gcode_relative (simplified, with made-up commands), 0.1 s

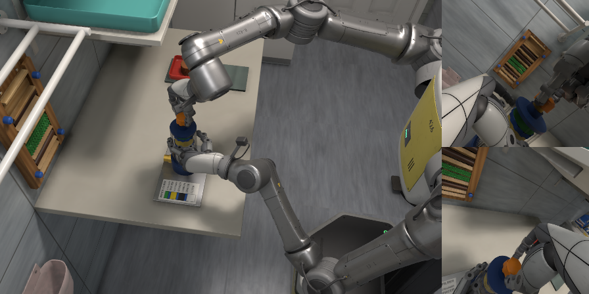R 731 46 227, 0 0 -100, 74 -67 0, 14, tips 15 29 134, 18 72 135, 7 47 70, -11 45 62. L 724 58 158, 56 -80 -20, -82 -57 1, 45, tips 12 -9 134, 17 -91 135, 7 -49 67, -11 -47 60. Camera 500 747 1033, 11 -61 -79, -98 -21 3

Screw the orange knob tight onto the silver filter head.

T1 G91 G1 X0.4 Y0.8 Z-0.6 A-0.1 B0.0 C-0.8 S0.0
T1 M100 (middle) 0.0 1.0 -0.9
T2 G91 G1 X0.3 Y0.5 Z-0.2 A0.0 B0.0 C0.0 S29.7
